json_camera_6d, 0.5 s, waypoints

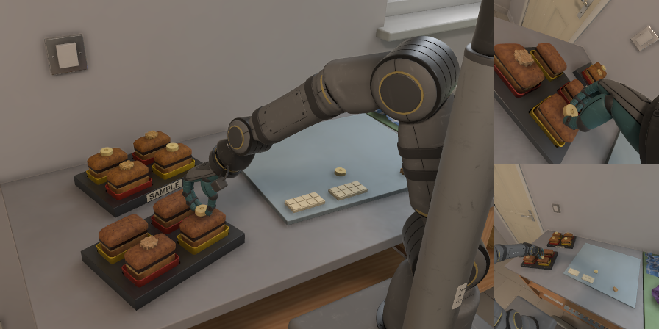R -90 84 1021, -1 86 52, -82 -31 49, 20, tips 13 21 104, 18 55 105, 4 54 105. Base. Camera 693, 1 -86 -51
{"arm": {"position": [-0.090, 0.084, 1.021], "rotation": [-0.579, 0.415, -0.702, -0.815, -0.307, 0.491], "gripper": 0.020, "thumb": [0.013, 0.021, 0.104], "index": [0.018, 0.055, 0.105], "middle": [0.004, 0.054, 0.105]}, "base": [0.000, 0.000, 0.000]}

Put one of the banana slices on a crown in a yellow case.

{"arm": {"position": [-0.088, 0.087, 1.023], "rotation": [-0.567, 0.460, -0.684, -0.821, -0.379, 0.426], "gripper": 0.017, "thumb": [0.013, 0.023, 0.104], "index": [0.018, 0.053, 0.104], "middle": [0.004, 0.052, 0.105]}, "base": [0.000, 0.000, 0.000]}
